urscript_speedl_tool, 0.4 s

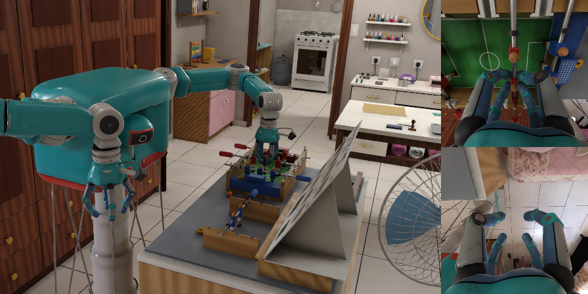R -234 492 933, 1 100 0, -93 1 -37, 44, tips 0 -29 123, 29 0 123, 0 29 123, -29 0 123. L 183 572 1506, -1 100 1, 38 1 -92, 15, tips 0 14 123, 15 0 123, 0 -14 123, -14 0 123. Base. Camera 675, 1 33 94, 100 -4 0

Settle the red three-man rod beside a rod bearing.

speedl(in_tool([0.000, 0.000, 0.000, 0.00, 0.00, 0.00]), a=5) # right
rq_move(165) # right
set_thumb([0.000, 0.000, 0.000]) # right
set_index([0.000, 0.000, 0.000]) # right
set_middle([0.000, 0.000, 0.000]) # right
set_ring([0.000, 0.000, 0.000]) # right
speedl(in_tool([0.053, -0.050, 0.004, 0.01, 0.02, -0.01]), a=5) # left
rq_move(254) # left
set_thumb([0.000, 0.000, 0.000]) # left
set_index([0.000, 0.000, 0.000]) # left
set_middle([0.000, 0.000, 0.000]) # left
set_ring([0.000, 0.000, 0.000]) # left
set_base([0.000, 0.000, 0.000])
